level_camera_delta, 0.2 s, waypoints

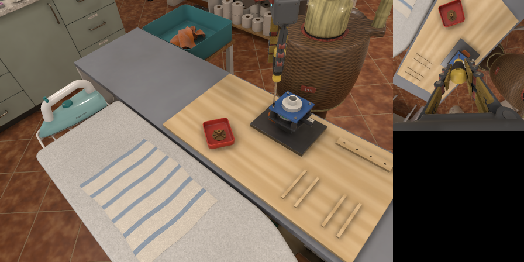R 164 457 629, 1 100 0, 7 0 100, 31. Camera 747, -9 75 66, 99 12 0

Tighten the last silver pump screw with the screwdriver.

R500503502501563500491
